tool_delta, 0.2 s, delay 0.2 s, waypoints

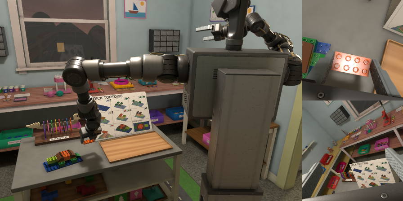R 295 43 1368, -82 16 54, 56 43 71, 110. L -351 639 1183, -32 82 48, 83 -1 56, 63. Base. Camera 738, 1 31 95, 100 -2 0

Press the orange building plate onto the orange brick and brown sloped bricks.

R500500500 L493401505500500500490 B500500500
